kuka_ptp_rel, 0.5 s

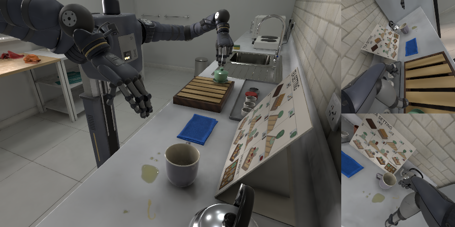R joints 34 123 -31 129 100 -45 26, 388 -412 1125, 0 0 -100, 100 0 0, 96, tips 15 -12 123, 21 106 124, 4 106 125, -13 107 122, -28 104 102. L joints 70 65 -52 108 104 -77 -25, 484 250 1093, 0 -1 -100, -42 91 -1, 73, tips 15 -3 125, 23 -90 126, 6 -91 125, -10 -40 66, -22 -39 59. Torso joints 716. Base. Camera 681 -808 1364, -35 80 -48, 92 40 0

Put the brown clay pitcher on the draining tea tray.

R: PTP_REL {A1 0.05, A2 0.01, A3 0.26, A4 -0.13, A5 0.31, A6 -0.26, A7 -0.16}
L: PTP_REL {A1 5.79, A2 -20.25, A3 -9.60, A4 -14.39, A5 -26.10, A6 4.97, A7 29.81}
SET_torso({t1 -1.7})
